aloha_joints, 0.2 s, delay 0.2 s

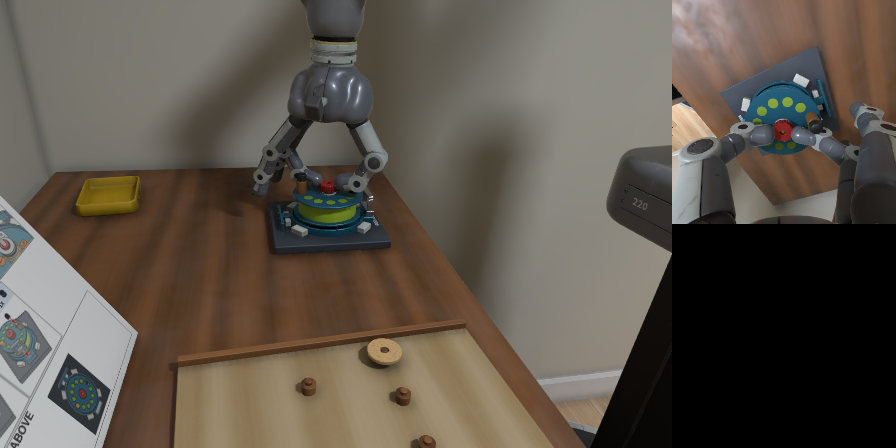R joints 68 29 33 115 -36 50 0, 432 -312 868, 0 0 -100, 83 -56 0, 19, tips 0 -23 157, 30 94 176, 0 19 159, -30 95 176. Torso joints 698. Base. Camera 639 310 1143, -30 -84 -46, -95 32 5
[1.184, 0.502, 0.582, 1.999, -0.631, 0.872, 0.008, 0.12, 0.000, -0.023, 0.157, 0.030, 0.094, 0.176, 0.000, 0.019, 0.159, -0.030, 0.095, 0.176, 0.698, 0.000, 0.000, 0.000]

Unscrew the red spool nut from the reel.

[1.305, 0.550, 0.737, 2.001, -0.762, 0.911, -0.739, 0.03, 0.000, -0.009, 0.149, 0.030, 0.094, 0.176, 0.000, -0.007, 0.144, -0.030, 0.095, 0.177, 0.697, 0.000, 0.000, 0.000]
